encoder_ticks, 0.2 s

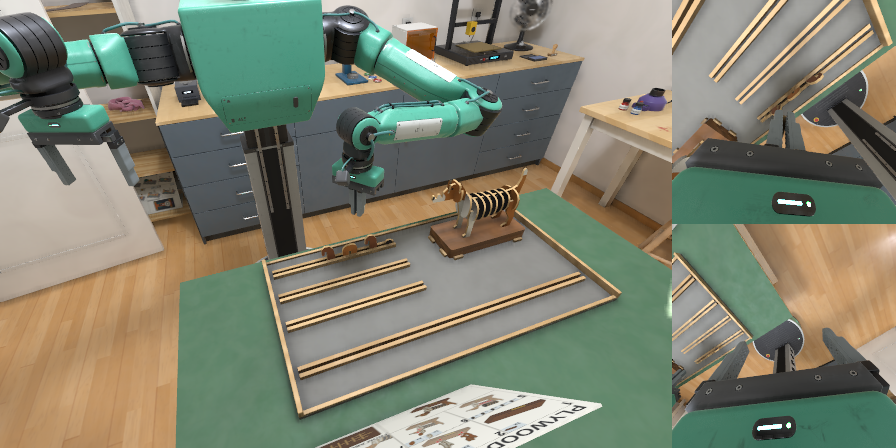R joints 99 74 -82 127 -78 101 -103, 427 -349 390, -1 0 -100, -39 -92 0, 110. L joints 61 40 -75 125 69 -99 29, 437 137 192, 0 0 -100, -78 -63 0, 5. Torso joints 761. Base. Camera 1040 -106 687, -74 23 -64, 32 95 -3
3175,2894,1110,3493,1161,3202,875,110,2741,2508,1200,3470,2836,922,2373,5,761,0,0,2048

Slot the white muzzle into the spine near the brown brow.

3175,2893,1110,3493,1161,3203,875,110,2736,2599,1255,3483,2873,920,2464,0,761,0,0,2048
